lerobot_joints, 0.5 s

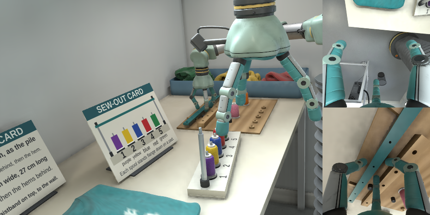R joints 72 75 -84 64 -117 93 -4, 424 -643 32, 0 1 -100, -83 56 0, 50, tips 0 -33 147, 28 16 146, -28 17 146. L joints 116 42 -99 73 -121 130 -105, 554 318 321, 0 0 -100, 0 -100 0, 142, tips 0 82 147, 71 -41 147, -71 -41 147. Torso joints 321. Camera 753 822 506, -9 -95 -29, -99 12 -11
{"right_j1.pos": 71.9, "right_j2.pos": 75.0, "right_j3.pos": -83.9, "right_j4.pos": 64.3, "right_j5.pos": -116.5, "right_j6.pos": 92.6, "right_j7.pos": -4.3, "right_grip.pos": 35, "right_thumb_x.pos": 0.0, "right_thumb_y.pos": -33.0, "right_thumb_z.pos": 146.7, "right_index_x.pos": 28.3, "right_index_y.pos": 16.1, "right_index_z.pos": 146.3, "right_middle_x.pos": -28.4, "right_middle_y.pos": 16.6, "right_middle_z.pos": 146.4, "left_j1.pos": 115.7, "left_j2.pos": 41.6, "left_j3.pos": -99.1, "left_j4.pos": 73.2, "left_j5.pos": -120.6, "left_j6.pos": 129.5, "left_j7.pos": -104.7, "left_grip.pos": 100, "left_thumb_x.pos": 0.0, "left_thumb_y.pos": 82.0, "left_thumb_z.pos": 146.6, "left_index_x.pos": 71.1, "left_index_y.pos": -41.0, "left_index_z.pos": 146.5, "left_middle_x.pos": -71.1, "left_middle_y.pos": -41.1, "left_middle_z.pos": 146.5, "t1.pos": 320.9}

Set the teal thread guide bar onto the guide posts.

{"right_j1.pos": 71.2, "right_j2.pos": 74.8, "right_j3.pos": -83.8, "right_j4.pos": 64.0, "right_j5.pos": -116.0, "right_j6.pos": 91.6, "right_j7.pos": -4.0, "right_grip.pos": 29, "right_thumb_x.pos": 0.0, "right_thumb_y.pos": -28.0, "right_thumb_z.pos": 146.7, "right_index_x.pos": 24.3, "right_index_y.pos": 14.1, "right_index_z.pos": 146.3, "right_middle_x.pos": -24.4, "right_middle_y.pos": 14.6, "right_middle_z.pos": 146.4, "left_j1.pos": 115.7, "left_j2.pos": 41.6, "left_j3.pos": -99.1, "left_j4.pos": 73.2, "left_j5.pos": -120.6, "left_j6.pos": 129.5, "left_j7.pos": -104.7, "left_grip.pos": 100, "left_thumb_x.pos": 0.0, "left_thumb_y.pos": 82.0, "left_thumb_z.pos": 146.6, "left_index_x.pos": 71.1, "left_index_y.pos": -41.0, "left_index_z.pos": 146.5, "left_middle_x.pos": -71.1, "left_middle_y.pos": -41.1, "left_middle_z.pos": 146.5, "t1.pos": 320.9}
